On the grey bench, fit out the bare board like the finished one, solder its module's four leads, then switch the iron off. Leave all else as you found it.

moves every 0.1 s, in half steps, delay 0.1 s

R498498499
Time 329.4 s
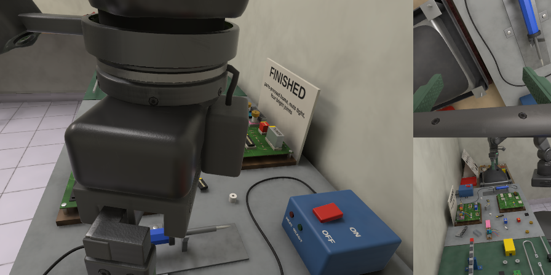C530 R495539283500600500513500599110e422427260

B499502500
B498509500
B495518500
B493527500
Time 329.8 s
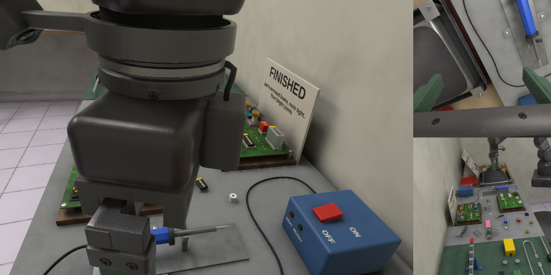C530 R495539286500600500513500599110e422427264

B491536501
B489543501
B487549501
B485554500
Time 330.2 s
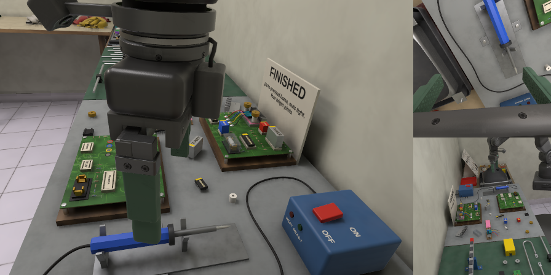C530 R492539306500600500512500599110e419427283

B484559500
B483562501
B483564501
B483565501
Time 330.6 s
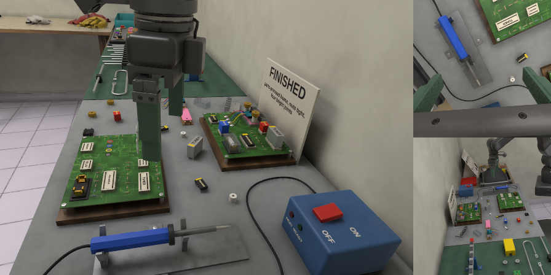C530 R487539338500600500512500599110e415427311

B483565501
B483564501
B484561501
B485556501
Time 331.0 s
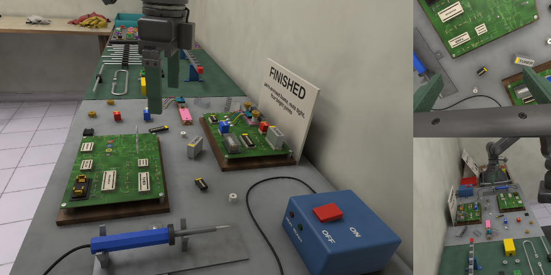C530 R484539364500600500512500599110e411427341

B486551501
B488545500
B490538500
B492530500
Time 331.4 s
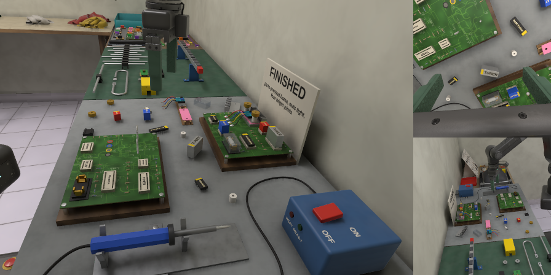C530 R481539387500600500512500599110e408427362

B494522501
B497513501
B499505500
hold
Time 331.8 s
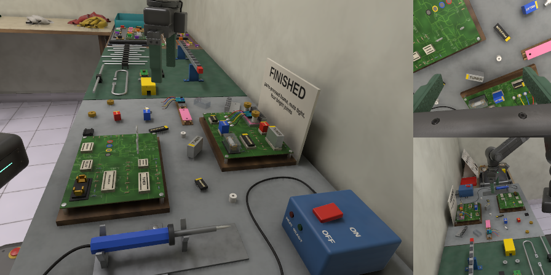C530 R480539392500600500512500599110e407427368

R499500497
hold
hold
hold
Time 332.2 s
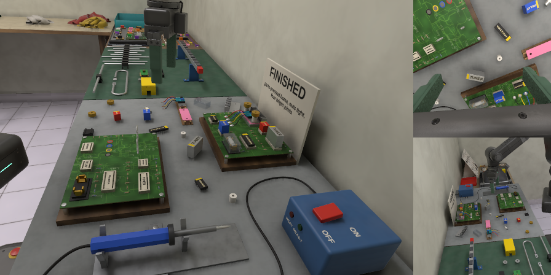C530 R480539391500600500512500599110e408427368

hold
R526504474500496500460
R554510446500492500460
R574514428500492500460
R583516421501490498500
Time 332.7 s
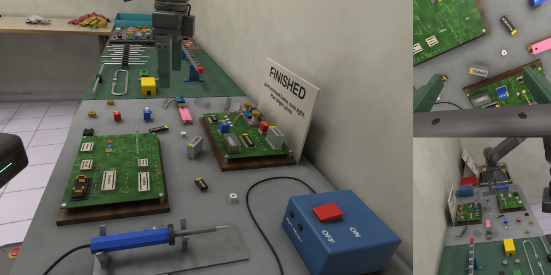C530 R488541384500600500508500600108e415430367

R587516416501488498460
R587516416500488500460
R587516416498488499460
R587516416499488497460
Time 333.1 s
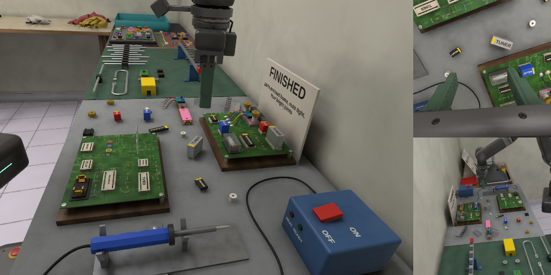C530 R507544366499600501499499600047e431438361

R587516416499490497464
R587516416500490500500
R587516416500488500500
R585516415499488497500
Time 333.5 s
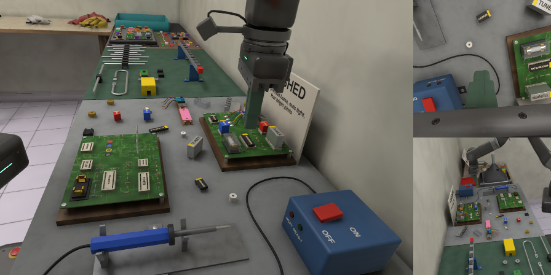C530 R530549344499600501489499599000e447450354

R584516417499488497500
R586516420500490500500
R583524421500490500500
R573534430499490497500
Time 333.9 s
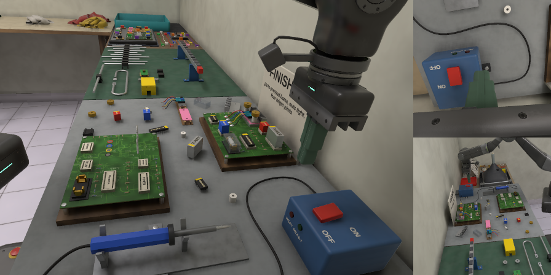C530 R547552328499600501482499598000e462468345

R542546459499494497500
R513554488
R499544502
R497528501
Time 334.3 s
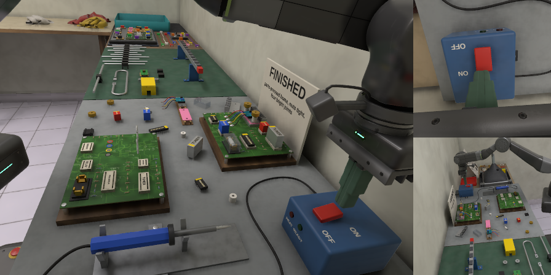C530 R555564321500600500478500598000e468478342

R496516500
hold
hold
R480488518499498502500
